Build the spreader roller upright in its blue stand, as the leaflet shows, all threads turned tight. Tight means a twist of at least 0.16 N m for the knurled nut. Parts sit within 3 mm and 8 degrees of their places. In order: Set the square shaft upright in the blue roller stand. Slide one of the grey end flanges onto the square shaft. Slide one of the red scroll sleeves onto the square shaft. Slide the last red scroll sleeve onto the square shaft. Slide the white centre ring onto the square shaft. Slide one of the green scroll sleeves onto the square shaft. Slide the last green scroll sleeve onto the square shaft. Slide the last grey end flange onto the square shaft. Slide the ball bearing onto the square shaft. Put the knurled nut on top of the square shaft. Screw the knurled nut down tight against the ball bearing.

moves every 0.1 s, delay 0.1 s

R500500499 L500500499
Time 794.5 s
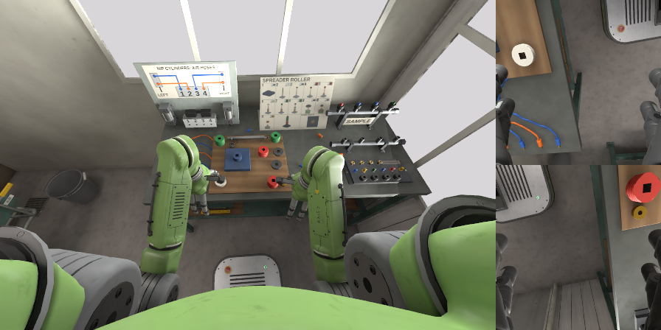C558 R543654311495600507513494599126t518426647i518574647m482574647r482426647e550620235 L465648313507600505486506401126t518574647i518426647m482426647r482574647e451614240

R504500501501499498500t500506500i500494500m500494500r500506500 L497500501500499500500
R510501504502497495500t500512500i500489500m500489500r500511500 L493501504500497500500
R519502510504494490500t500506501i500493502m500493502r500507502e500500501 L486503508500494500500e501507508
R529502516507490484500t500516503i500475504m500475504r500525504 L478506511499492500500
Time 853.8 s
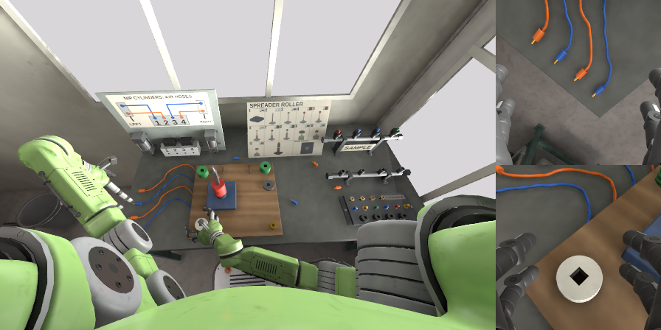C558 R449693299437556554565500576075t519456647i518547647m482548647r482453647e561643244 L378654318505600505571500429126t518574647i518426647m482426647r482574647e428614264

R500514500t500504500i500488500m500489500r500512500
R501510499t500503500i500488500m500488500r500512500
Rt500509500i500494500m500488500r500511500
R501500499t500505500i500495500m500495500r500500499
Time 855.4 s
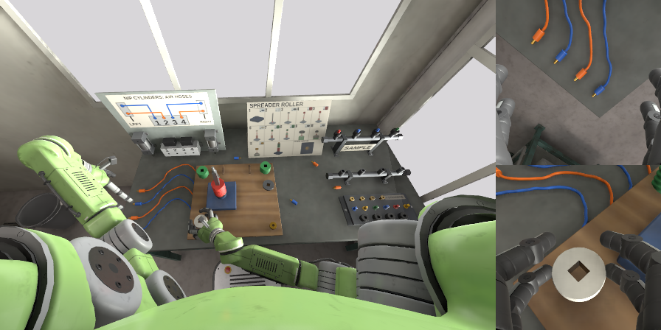C558 R449689301437556554565500576040t519472647i518528646m482534647r482466647e561643244 L378654318505600505571500429126t518574647i518426647m482426647r482574647e428614264

R509453513m500487498r500512498
R509451514m500486498r500513498
R509450515r500514497
R510451515m500485497r500515497
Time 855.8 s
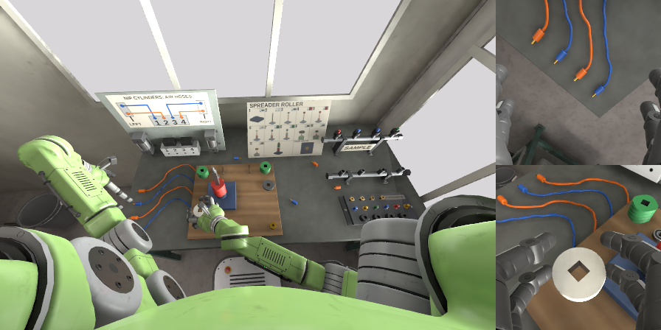C558 R453666308437556554565500576040t519472647i518528646m482533648r482466648e562640242 L378654318505600505571500429126t518574647i518426647m482426647r482574647e428614264

R510452514m500484497r500516497
R509451514m500483496r500517496
R510451515m500482496r500518496
R510452515r500519496
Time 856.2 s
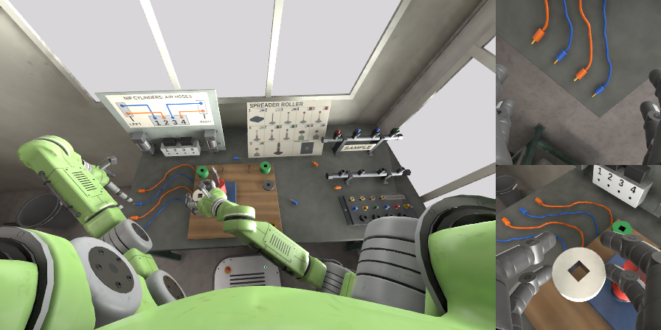C558 R458645315437556554565500576040t519472647i518528646m482533647r482467647e558637243 L378654318505600505571500429126t518574647i518426647m482426647r482574647e428614264

R510454515m500481495r500520495
R511458516m500480495
R513470520m500479495r500521495
R514482522r500522494
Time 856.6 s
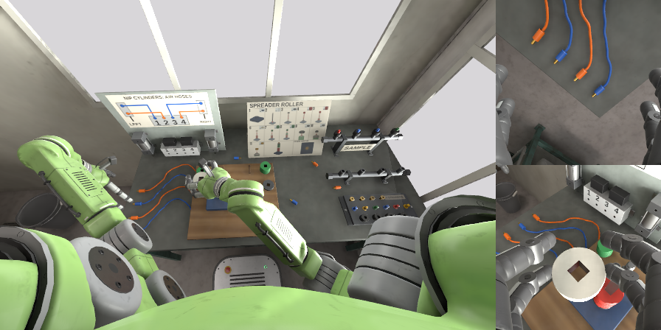C558 R462628323437556554565500576040t519472647i518528646m482533647r482467647e551635247 L378654318505600505571500429126t518574647i518426647m482426647r482574647e428614264

R515493523m500478494r500523494
R515501522m500477494r500524493
R512503516r500524493
R508502510m500476493r500525493
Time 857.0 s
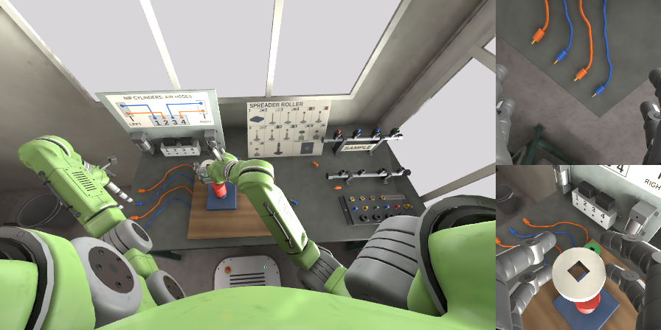C558 R468627332437556554565500576040t519472647i518528646m482533647r482467647e549634249 L378654318505600505571500429126t518574647i518426647m482426647r482574647e428614264

R504501504m500475493r500526493
Rm500474492r500527492
Rm500473492
Rr500528491
Rm500472491r500529491
R501502498m500471491
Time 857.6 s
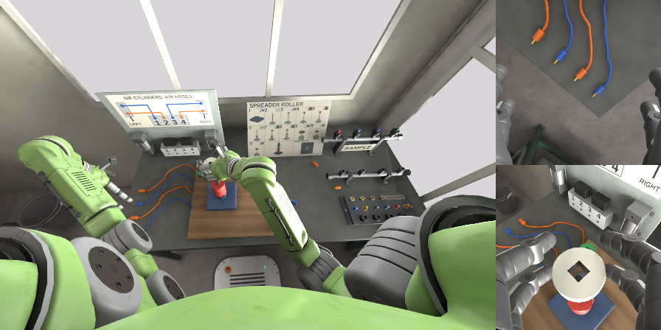C558 R468627334437556554565500576040t519472647i518528646m482533647r482467647e548634249 L378654318505600505571500429126t518574647i518426647m482426647r482574647e428614264

R501506498500499501500r500530490
R501511498500498501500m500470490r500531490
R502514498m500469490
R502516499r500532489
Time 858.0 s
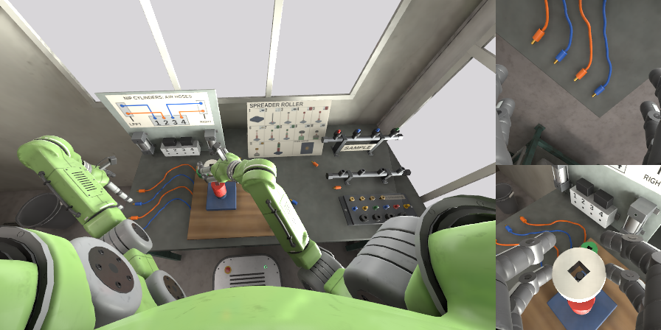C558 R468632333436556553564501577040t519472647i518528646m482533647r482467647e550635247 L378654318505600505571500429126t518574647i518426647m482426647r482574647e428614264

R501519499m500468489r500533489
R501525499r500533488
R501531498m500467488r500534488
R502537499m500466488r500535487
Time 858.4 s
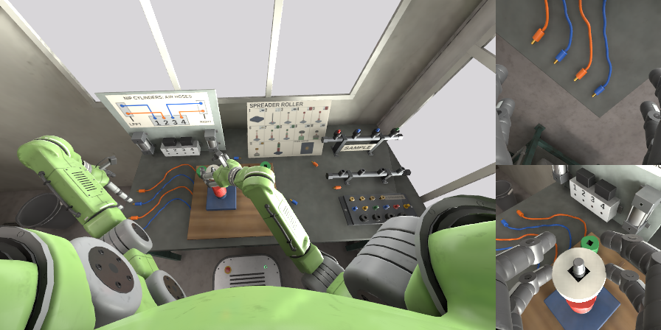C558 R468641333436556553564501577040t519472647i518528646m482533647r482467647e552636245 L378654318505600505571500429126t518574647i518426647m482426647r482574647e428614264

R501540499
R501538499m500465487r500536487
R501532498m500464487
R501521499m500464486r500537486
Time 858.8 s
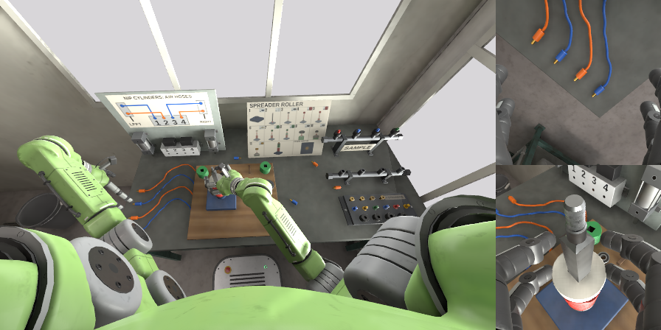C558 R468659333436556553564501577040t519472647i518528646m482533647r482467647e555639240 L378654318505600505571500429126t518574647i518426647m482426647r482574647e428614264

R501511499m500463486r500538486
Rr500538485
R501500499m500462485r500539485
hold
Rm500461485r500540484
Rt500489500i500511500m500484496r500517496
Rt500484500i500513501m500514501r500486501
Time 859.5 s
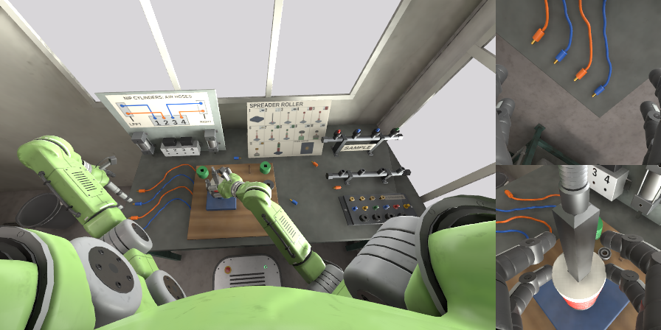C558 R468662333436556553564501577041t519472647i518529646m482533647r482467647e556639240 L378654318505600505571500429126t518574647i518426647m482426647r482574647e428614264

Ri500512501
Ri500508500m500514500r500486500
Rm500509499r500490499
Rm500502499r500498499
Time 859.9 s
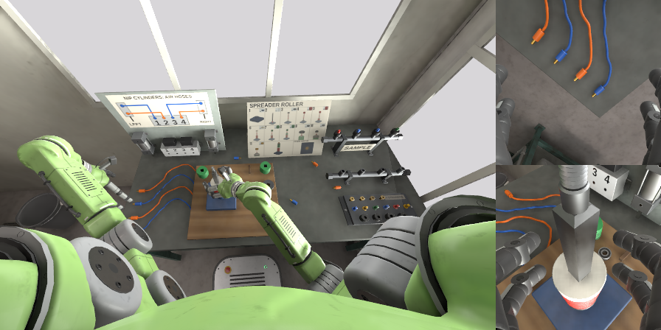C558 R468662333436556553564501577070t519456647i518542647m482546648r482454648e556639240 L378654318505600505571500429126t518574647i518426647m482426647r482574647e428614264

Rm500498499r500502499
Ri500501500
hold
Rm500499500
Rm500499500r500501500
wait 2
R504499496t500494500i500506500m500505500r500495500
R508498493t500492500i500508500m500507500r500493500
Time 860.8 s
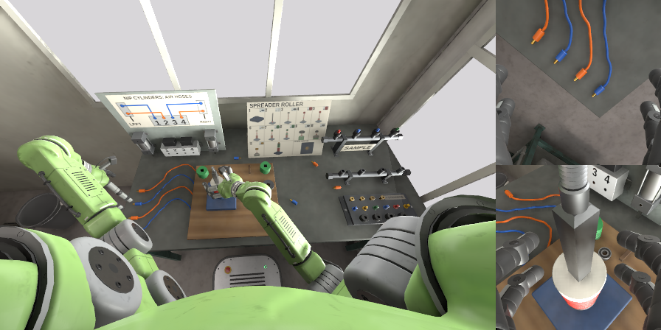C558 R468662333436556553564501577072t519456647i518544647m482545646r482455647e556639240 L378654318505600505571500429126t518574647i518426647m482426647r482574647e428614264

R513496490m500507500r500493500
R515493488e509499487
R512489490500499499500e505500491
R506484496500498499500e498499500
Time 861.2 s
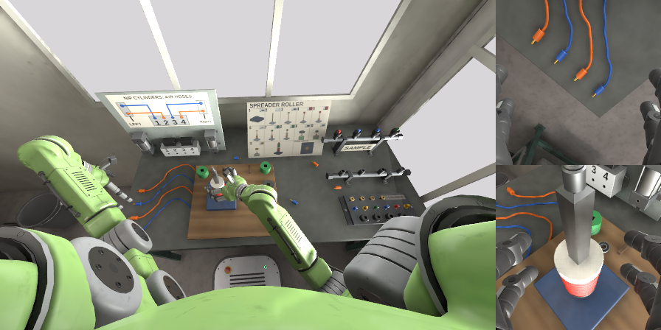C558 R473660329436556553564501577087t519448647i518551647m482552647r482449647e559638236 L378654318505600505571500429126t518574647i518426647m482426647r482574647e428614264

R496476508499496498500e487499516
R486469517498495497500e476500532
R478466523498494497500
R475464526498493497500
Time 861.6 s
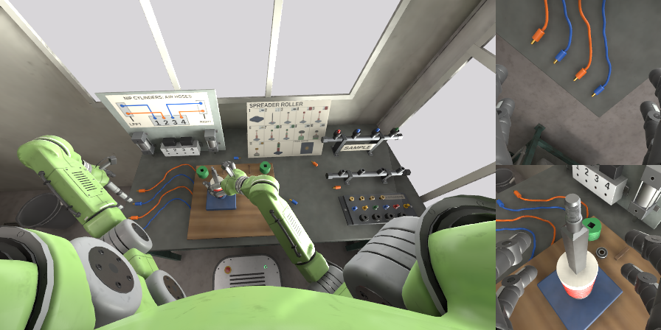C558 R471651332435558549560500580087t519448647i518552647m482552647r482448647e554639242 L378654318505600505571500429126t518574647i518426647m482426647r482574647e428614264

R475462527498493497500
R476462527498494497500
R476466525498494497500
R477473524498493497500
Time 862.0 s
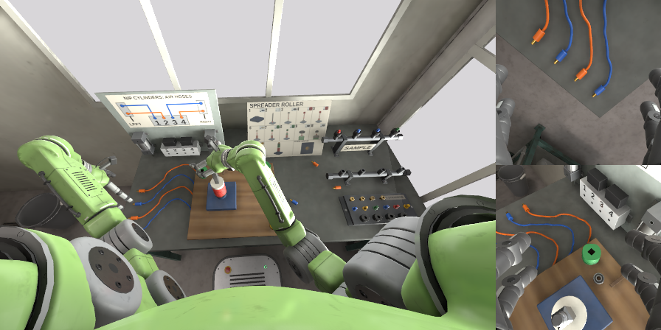C558 R459634345433563539551500586087t519448647i518552647m482552647r482448647e536631267 L378654318505600505571500429126t518574647i518426647m482426647r482574647e428614263

R481489521498493497500
R484507518498494497500
R487527514499494497500
R490540511499494497500
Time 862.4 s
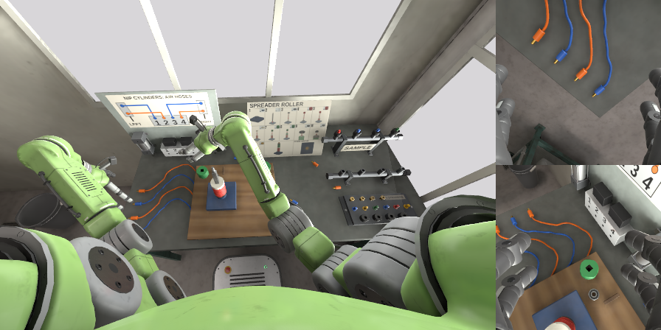C558 R451631353433567531542501591087t519448647i518552647m482552647r482448647e530626277 L378654318505600505571500429126t518574647i518426647m482426647r482574647e428614263

R492547510499494497500
R492549510499493497500
R492550509500493497500
R491550509500494497500
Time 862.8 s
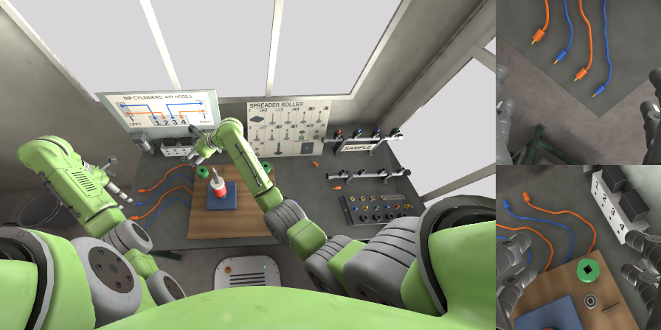C558 R446650359434572522533501594087t519448647i518552647m482552647r482448647e528627282 L378654318505600505571500429126t518574647i518426647m482426647r482574647e428614263

R492550509500494497500
R493548509500494497500
R495543507500495497500
R497536504500496497500
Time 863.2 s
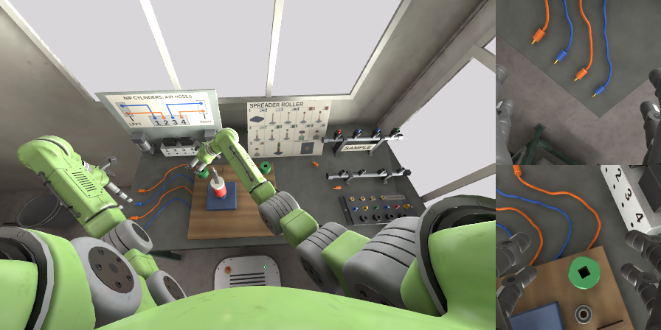C558 R441674363436575514522501598087t519448647i518552647m482552647r482448647e523625290 L378654318505600505571500429126t518574647i518426647m482426647r482574647e429614263

R499526501
R501515500500499499500
R502507499
R501501499
